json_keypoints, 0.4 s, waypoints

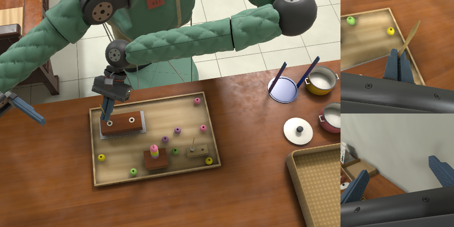R 561 -607 489, 93 37 -7, 38 -92 14, 110. L 425 -423 110, 43 -63 -65, -83 -56 0, 3. Camera 886 -469 1048, -34 22 -91, 56 83 -1
{"right": {"points": [449.7, -651.4, 497.4, 536.3, -547.4, 479.7, 585.3, -666.4, 498.0]}, "left": {"points": [374.3, -347.6, 187.5, 416.0, -429.6, 109.7, 434.7, -417.0, 109.7]}}

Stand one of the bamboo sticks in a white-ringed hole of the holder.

{"right": {"points": [450.1, -651.4, 497.1, 536.7, -547.4, 479.4, 585.7, -666.4, 497.9]}, "left": {"points": [374.9, -347.9, 171.8, 417.6, -429.4, 94.0, 434.1, -418.2, 94.0]}}
